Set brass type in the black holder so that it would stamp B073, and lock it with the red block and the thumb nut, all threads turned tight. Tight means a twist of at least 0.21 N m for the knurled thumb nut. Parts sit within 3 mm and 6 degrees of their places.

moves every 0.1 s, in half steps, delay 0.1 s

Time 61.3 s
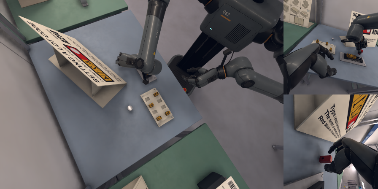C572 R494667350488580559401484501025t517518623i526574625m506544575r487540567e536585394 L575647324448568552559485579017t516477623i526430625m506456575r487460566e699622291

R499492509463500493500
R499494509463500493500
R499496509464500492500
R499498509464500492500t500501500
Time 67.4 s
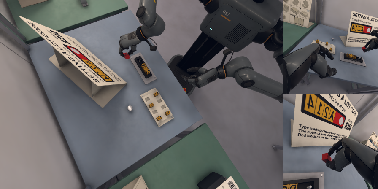C572 R498657354488599502401488492007t516530623i525562624m506545564r486542557e531584440 L575647324448568552559485579017t516477623i526430625m506456575r487460566e699622291

R541502488535494513500
R544502487536494511500
R544504487535496510500
R542504486533496512500
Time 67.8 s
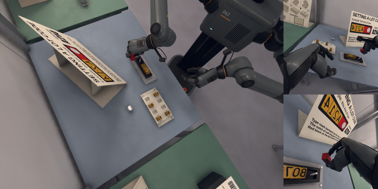C572 R507658352479594526403482484007t517530623i525562624m506545564r486543557e531581425 L575647324448568552559485579017t516477623i526430625m506456575r487460566e699622291

R541506488533494512500
R543506489535494510500
R540506489533496509500
R530504492526496509500
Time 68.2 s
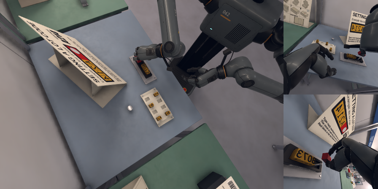C572 R516659351470583548405480476007t517530623i525562624m506545564r486543557e533580409 L575647324448568552559485579017t516477623i526430625m506456575r487460566e699622291

R521502495517498507500
R510500497508500503500
R503500500503500500500
hold
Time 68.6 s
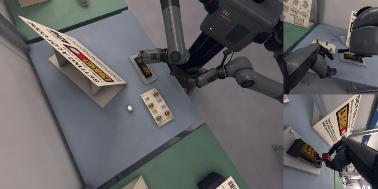C572 R518659350467578554406479473007t517530623i525562624m506545564r486543557e535580403 L575647324448568552559485579017t516477623i526430625m506456575r487460566e699622291

hold
hold
R502500501
R502502501500498500500t502515496
hold
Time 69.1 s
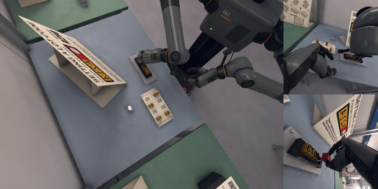C572 R518659350467578554406479472007t517530623i525562624m506545564r486543557e535580404 L575647324448568552559485579017t516477623i526430625m506456575r487460566e699622291

R499502502501496498500
R500502503
R502502501500496500500
R502504501500496500500
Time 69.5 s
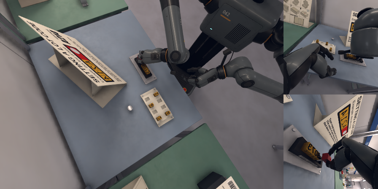C572 R518660351467578553407480470007t516530623i525562624m506545564r486543557e535580404 L575647324448568552559485579017t516477623i526430625m506456575r487460566e699622291

hold
R500506503501498498500
R502508501
R500510500
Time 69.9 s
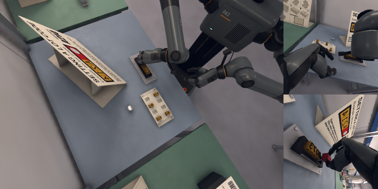C572 R519661351466578553407481468007t516530623i525562624m506545564r486543557e534580404 L575647324448568552559485579017t516477623i526430625m506456575r487460566e699622291

R500510500
R500510500
R500510500
R501510498498500499500
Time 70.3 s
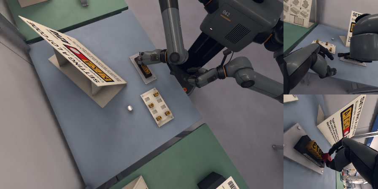C572 R518663351466578553407481468007t516530623i525562624m506545564r486543557e534581403 L575647324448568552559485579017t516477623i526430625m506456575r487460566e699622291

R501510498
R501508498
R502506501
R502506501497500500500
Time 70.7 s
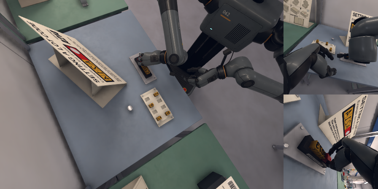C572 R519665350466578552407481468007t516530623i525562624m506545564r486543557e534582403 L575647324448568552559485579017t516477623i526430625m506456575r487460566e699622291

R500508500
R500508500500500500500
R500508500t505514496
R499506502
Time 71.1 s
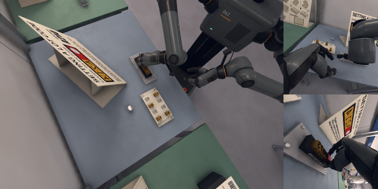C572 R519666351466579552407481469006t515531623i525563624m506545564r486543557e534583403 L575647324448568552559485579017t516477623i526430625m506456575r487460566e699622291

R499506504502500501500
hold
hold
R499502502
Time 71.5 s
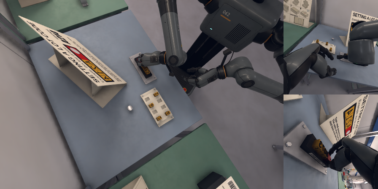C572 R519667351466578552407480469007t517531623i525563624m506545564r486543557e534583402 L576647324448568552559485579017t516477623i526430625m506456575r487460566e699622291

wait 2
Rt502507498i499493498
Rt501500500i500499500
Rt500499500i500501500
Rt500498500i500501500
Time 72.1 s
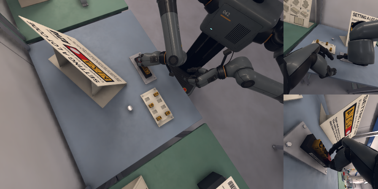C572 R519667351466578552407480469008t516530623i525564625m506545564r486543557e534583402 L576647324448568552559485579017t516477623i526430625m506456575r487460566e699622291

Rt500497500i500502500
Rt500496500i500502500
R499502502
Rm500499503r500499503
Rt500498500i500501500m500499505r500499505
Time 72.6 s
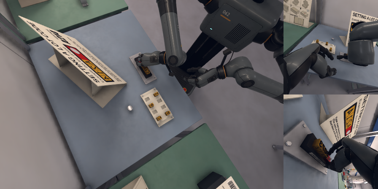C572 R518668351466578553407480469013t516526623i525566625m506545564r486543557e534583402 L575647324448568552559485579017t516477623i526430625m506456575r487460566e699622291

Rm500499505r500499504
Rr500499503
Rm500500504r500499503
Ri500501500m500500504r500499504
